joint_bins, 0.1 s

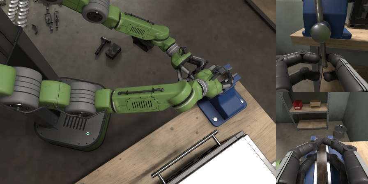R joints -11 29 16 59 53 -66 68, 756 61 151, 60 61 -51, 71 -71 -1, 0, tips 18 -5 146, 18 8 146, -18 8 146, -18 -9 147. L joints 8 12 27 23 119 -54 -16, 696 109 -14, 79 -59 -17, -60 -80 0, 0, tips 0 3 147, 18 -11 108, -18 -11 108, -18 11 108. Torso joints 792. Camera 532 -350 979, -7 33 -94, 98 21 0

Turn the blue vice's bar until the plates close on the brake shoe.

128 127 128 129 128 128 128 20 128 118 129 128 137 129 128 137 130 128 119 129 127 115 139 134 124 130 133 0 128 128 128 128 128 128 128 128 128 128 128 128 128
